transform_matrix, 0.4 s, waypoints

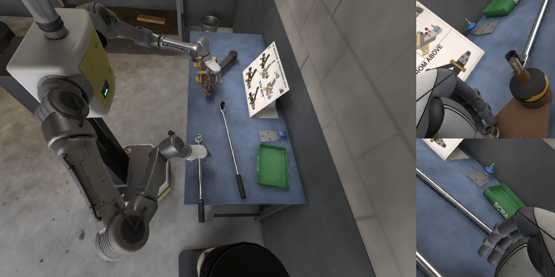R 486 -226 146, 0 0 -100, 99 17 0, 43, tips 14 21 134, 25 81 135, 7 80 136, -11 81 131. L 615 343 95, -1 1 -100, -80 60 1, 9, tips 17 -40 133, 25 -67 135, 7 -63 134, -11 -46 60. Base. Camera 442 -614 1025, 10 49 -87, 99 -8 7
right matrix: -0.171 0.985 0.001 0.486 0.985 0.171 0.004 -0.226 0.003 0.002 -1.000 0.146; gripper: 0.043; thumb: 0.014 0.021 0.134; index: 0.025 0.081 0.135; middle: 0.007 0.080 0.136; ring: -0.011 0.081 0.131
left matrix: -0.595 -0.804 -0.008 0.615 -0.804 0.595 0.006 0.343 -0.001 0.010 -1.000 0.095; gripper: 0.009; thumb: 0.017 -0.040 0.133; index: 0.025 -0.067 0.135; middle: 0.007 -0.063 0.134; ring: -0.011 -0.046 0.060
base: 0.000 0.000 0.000

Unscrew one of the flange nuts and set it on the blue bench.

right matrix: -0.170 0.985 0.001 0.486 0.985 0.170 0.004 -0.227 0.004 0.001 -1.000 0.145; thumb: 0.014 0.020 0.135
left matrix: 0.294 -0.956 -0.001 0.614 -0.956 -0.294 -0.002 0.339 0.002 0.001 -1.000 0.095; gripper: 0.000; thumb: 0.017 -0.058 0.126; index: 0.024 -0.059 0.132; middle: 0.006 -0.055 0.130
